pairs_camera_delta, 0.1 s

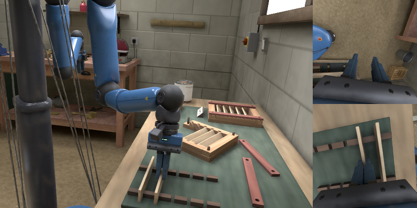R 16 203 722, -11 99 9, -98 -12 16, 7. L -497 -225 1637, -6 85 53, 21 -51 84, 37. Base. Camera 1388, 6 -95 -30

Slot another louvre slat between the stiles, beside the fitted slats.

R: position x=+2 y=-19 z=-5 grip=-7 | L: position x=+0 y=+0 z=+0 | base forward=+0 left=+0 turn_left=+0.0
